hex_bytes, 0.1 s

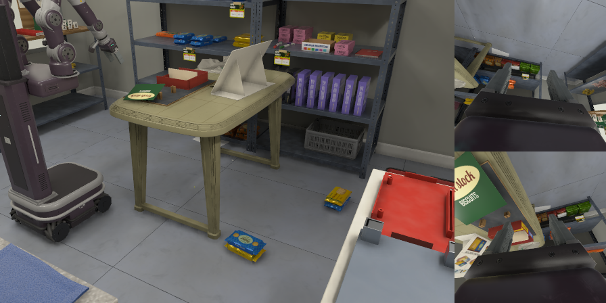R -616 459 2063, 28 88 38, -81 0 59, 74. L -995 462 2288, 21 88 43, -90 0 43, 74. Base. Camera 1370, 0 45 90, 100 -1 0

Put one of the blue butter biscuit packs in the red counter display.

8048017FB8008008003558048027FC80080080036B6DD72F8A4
